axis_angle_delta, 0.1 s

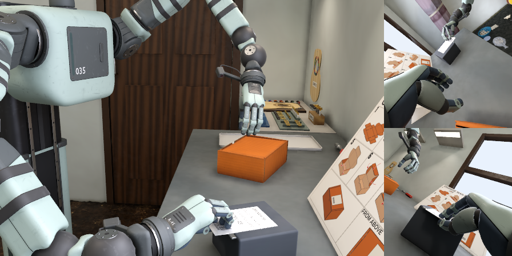R 546 -203 79, 24 78 -58, 47 43 77, 3, tips 13 32 104, 18 44 106, 3 51 105, -11 53 101. L 488 148 160, -14 -6 -99, -49 87 1, 35, tips 13 -16 104, 17 -63 105, 4 -64 105, -11 -64 102. Base. Camera 750 -733 390, -41 88 -25, 91 42 1

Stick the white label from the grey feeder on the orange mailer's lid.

right position: -0.2 -0.1 0.2; rotation: -0.76 0.64 0.13 0.3; gripper: 0.0; thumb: 0.1 1.1 -0.4; index: -0.1 -0.9 -0.3; middle: 0.0 -0.1 -0.1; ring: 0.0 0.0 0.0
left position: 0.0 0.0 0.0; gripper: 3.6; thumb: 0.0 0.0 0.0; index: 0.0 0.0 0.0; middle: 0.0 0.0 0.0; ring: 0.0 0.0 0.0
base: 0.0 0.0 0.0
